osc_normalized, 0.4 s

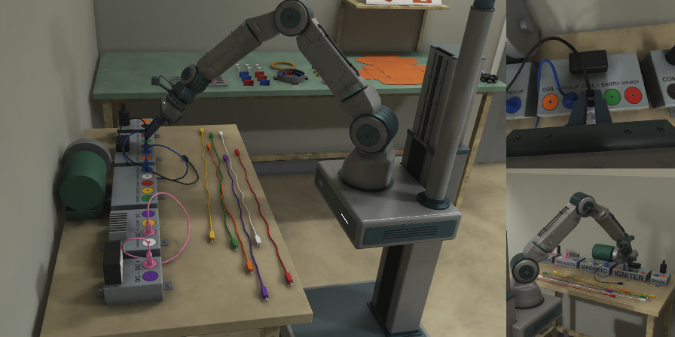R 674 -289 899, 64 -2 -76, -3 -100 0, 11. Base. Camera 715 1209 1580, -22 -85 -48, -97 22 5

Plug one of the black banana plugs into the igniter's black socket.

[0.006, -0.002, -0.020, 0.000, 0.000, 0.007, 1.00, 0.000, 0.000, 0.000]
